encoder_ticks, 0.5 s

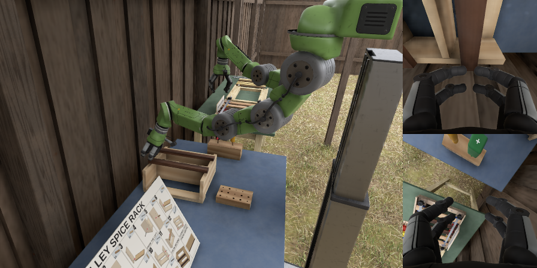R joints 27 27 54 36 120 149 56, 577 -448 344, 6 -1 -100, 80 59 4, 60, tips 19 -38 146, 18 38 147, -18 38 146, -18 -38 147. L joints -15 29 21 40 11 -85 -39, 700 92 145, 37 14 -92, -17 98 8, 12, tips 18 14 130, 18 -13 130, -18 -13 130, -18 13 130. Torso joints 829. Base. Camera 36 976 790, 37 -82 -43, -90 -43 3
2357,2357,2660,2452,3415,3740,2685,60,19,-38,146,18,38,147,-18,38,146,-18,-38,147,1879,2383,2289,2506,2170,1080,1602,12,18,14,130,18,-13,130,-18,-13,130,-18,13,130,829,0,0,2048

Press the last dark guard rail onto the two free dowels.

2357,2358,2659,2452,3415,3740,2685,60,19,-38,146,18,38,147,-18,38,146,-18,-39,147,1881,2392,2279,2499,2161,1101,1597,13,18,13,131,18,-14,130,-18,-13,131,-18,13,131,829,0,0,2048
